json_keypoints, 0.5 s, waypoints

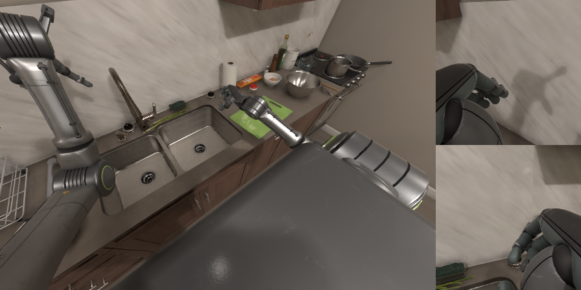R 641 -435 1144, 65 32 -69, 70 -59 39, 15, tips 20 31 128, 21 77 130, 7 51 88, -12 48 78, -25 46 71. L 786 91 1363, 50 -23 -84, -62 -77 -16, 114, tips 18 13 147, 25 -124 148, 5 -124 149, -15 -125 145, -33 -123 122. Camera 117 -47 1612, 49 -36 -79, -59 -81 0
{"right": {"points": [562.5, -473.2, 1226.8, 628.6, -424.9, 1137.3, 653.1, -445.5, 1151.0], "thumb": [20.1, 31.5, 128.0], "index": [21.0, 76.7, 130.0], "middle": [7.1, 51.5, 88.0], "ring": [-11.8, 47.8, 78.5], "little": [-25.3, 46.3, 71.0]}, "left": {"points": [725.9, 118.6, 1463.3, 744.3, 39.3, 1352.5, 826.9, 143.0, 1373.4], "thumb": [17.9, 12.6, 147.0], "index": [25.1, -124.1, 148.4], "middle": [4.8, -124.5, 149.1], "ring": [-14.9, -125.3, 144.6], "little": [-33.4, -123.0, 122.4]}}

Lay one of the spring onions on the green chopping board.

{"right": {"points": [672.0, -397.5, 1248.2, 733.1, -347.8, 1156.8, 753.3, -358.6, 1168.0], "thumb": [20.3, 35.0, 128.1], "index": [21.3, 72.1, 129.9], "middle": [7.1, 51.4, 89.0], "ring": [-11.8, 47.7, 79.5], "little": [-24.3, 46.3, 71.0]}, "left": {"points": [729.1, 159.4, 1471.1, 757.8, 84.7, 1359.3, 833.1, 192.2, 1387.3]}}
